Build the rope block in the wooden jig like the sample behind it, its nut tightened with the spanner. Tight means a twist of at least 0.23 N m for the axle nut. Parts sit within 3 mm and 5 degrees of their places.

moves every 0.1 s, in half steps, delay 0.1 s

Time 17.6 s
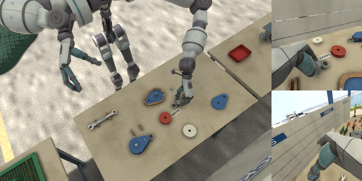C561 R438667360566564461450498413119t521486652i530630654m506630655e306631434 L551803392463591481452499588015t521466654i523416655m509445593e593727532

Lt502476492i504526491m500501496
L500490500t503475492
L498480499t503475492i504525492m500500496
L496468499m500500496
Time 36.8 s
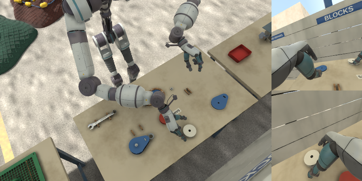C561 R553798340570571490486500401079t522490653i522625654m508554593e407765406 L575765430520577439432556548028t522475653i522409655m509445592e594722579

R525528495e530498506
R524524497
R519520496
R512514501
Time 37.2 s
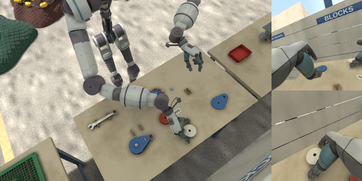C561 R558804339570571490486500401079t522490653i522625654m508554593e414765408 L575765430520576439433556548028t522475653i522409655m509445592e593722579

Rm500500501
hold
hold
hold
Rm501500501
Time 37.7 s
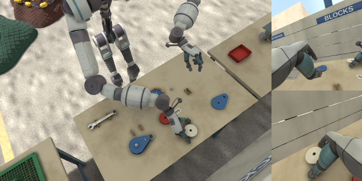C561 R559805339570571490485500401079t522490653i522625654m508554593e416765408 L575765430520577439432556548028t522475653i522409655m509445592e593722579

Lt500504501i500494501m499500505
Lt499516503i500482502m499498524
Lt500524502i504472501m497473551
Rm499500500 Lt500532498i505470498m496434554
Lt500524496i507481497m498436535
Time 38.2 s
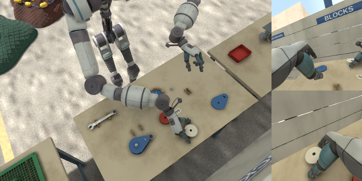C561 R559805339570571490485500401079t522490653i522625654m509554593e416765408 L575765430520576439432556548052t521489656i523391657m507442619e593722579

Lt500515497i505489498m500456511
Lm501479500
Lm501489500
Rt500504500i500497500 Lt500494502i500501501m500502500
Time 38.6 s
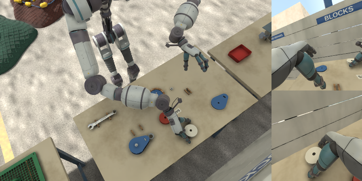C561 R559805339570571490485500401079t522490653i522625654m508554593e416765408 L575765430520576439432556548119t521513652i530370654m505376655e593722579

Rt500507500i500494500 Lt500491501i500504501m500505500
Rt500510500i500491500 Lt500492501i500506501
Rt499511500i500490500 Lt500495500i500507501m500504500
Rt499511500i500490500 Lt500498500i500505500m500504500
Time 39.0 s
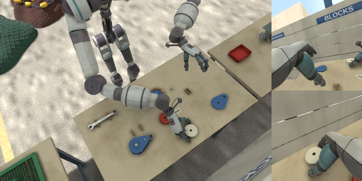C561 R559805339570571490485500401069t522497653i522619654m508554593e416765408 L575765430520576439432556548109t521505653i530375655m506377655e593722579

Rt499511500i500489500 Li500504500
Rt499510498i499489496 Lt500495501i500501500m500501500
Rt500512491i500488490 Lt500499500m500501500
Rt501513484i500493492
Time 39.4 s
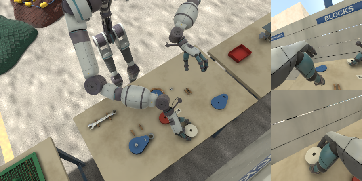C561 R559804339570571490485500401050t522509653i522605654m508554593e416765408 L575765430520576439432556548102t522503654i530381655m506380655e593722579

Rt502511491i501497501 Li500501500
Rt501513504i501488504m500500497 Lt500501500
Rt498513511i502479502m501500496 Lt500501500
Rt499518507i503472496 L503500499
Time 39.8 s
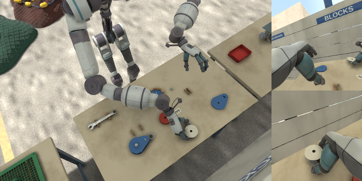C561 R559805339570571490485500401037t523520644i522601650m508554592e416765408 L575765430520576439432556548101t522502653i530381655m506381655e593722579

R500492500t501524500i504473494m500500496 L515504488505498503500
R498484503500498500500t502527496i504475491m500500496 L530508477510494507500
R490472510499498502500t502528491i504475490m500500496 L550512462519492511500e510496456
R479464517499494502500t502527491m500500496 L568518450525490512500e513494439
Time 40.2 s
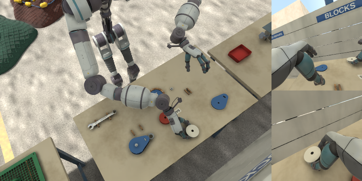C561 R559803339570571490486500401035t522520653i522595651m509554587e415765408 L578766428519579442430553549102t521503653i530381655m506381655e594722577

R461464532501482503500m500500496 L583520435531486514500e512498419
R445466545502466501500 L596524427536484518500e510500400
R434476554501452498500i504475493m500500496 L601524423538484519500e507496386
R426492559503442499500 L601528423538484519500e501496377
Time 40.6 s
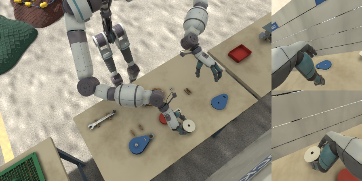C561 R552795346570572498499499400034t523521651i522596649m509554582e402763404 L596771415514592463420533551102t521503653i530381655m506381655e596721560

R427494561503436499500 L597530425536484518500e493498375
R428488560503436499500m500501499 L591532431531486514500e487498377
R434494554504444498500 L567536451523490509500e485502405
R445492545504454498500 L546530468514492505500
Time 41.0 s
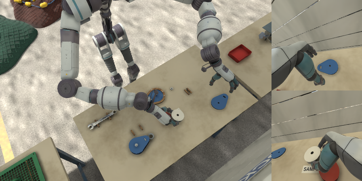C561 R536794361563572528541499409034t522521650i522596649m509555579e378749394 L616779400503599490412507547102t521503653i530381655m506381655e595721534

R450492541503458499500 L536528479509494501500
R452492538503460499500e470452484 L527524485506496499500
R454494536503460499500e475482498 L517522490503498499500
R456494540503458499500e480506508 L511518491
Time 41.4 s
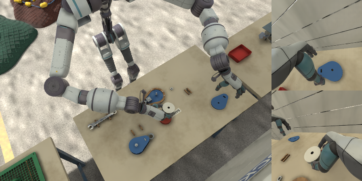C561 R525793371552572547567500426034t522521650i522596649m509555579e368735389 L625785395500600499410500544102t521503653i530381655m506381655e592722522

R456490540503456499500e483528518 L506512495501500498500
R454490546503456499500e487534520 L504504498
R460494541503462499500e494522513
R472494527501472498500e498510506
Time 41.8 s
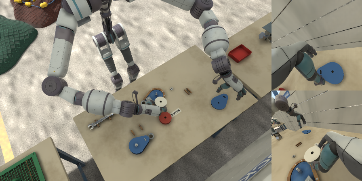C561 R514792381535571561587500450034t522521650i522596649m509555579e364739392 L626788394500600500410500543102t521503653i530381655m506381655e592723520

R485496514501484498500e502504501
hold
hold
hold
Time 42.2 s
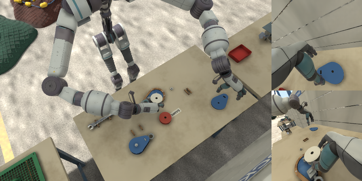C561 R510791385527571565593500462034t522521650i522596649m509555579e363740392 L626788394500600500410500543102t521503653i530381655m506381655e592723520

hold
hold
hold
R498498506504502498500
R496496517509506497500
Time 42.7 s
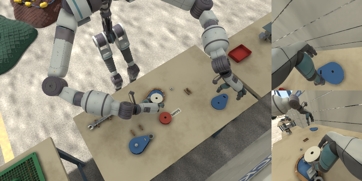C561 R510791385527571565593500462034t522521650i522596649m509555579e363740392 L626788394500600500410501543102t521503653i530381655m506381655e592723520

R495496525513512495500
R494496534516514491500
R496502545513512492500
R500508550511508495500
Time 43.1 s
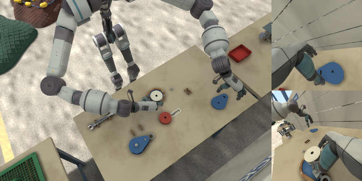C561 R510790390535564569589500455034t522521650i522596649m509555579e358742395 L627788394500600500410501543102t521503653i530381655m506381655e592723520

R502512543507504497500
R501514527
R501510513
R499504504
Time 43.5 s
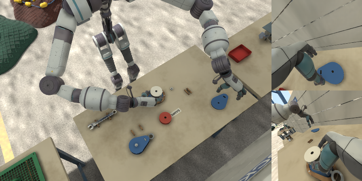C561 R510792399539560570588500452034t522521650i522596649m509555579e355745398 L627788394500600500410501543102t521503653i530381655m506381655e592723520

hold
hold
hold
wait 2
R500500500501502498500
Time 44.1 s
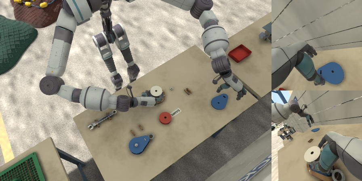C561 R510792400539559570588500452034t522521650i522596649m509555579e355745398 L627788394500600500410501543102t521503653i530381655m506381655e592723520

R499504497
R498508499
R500508500
R501510498
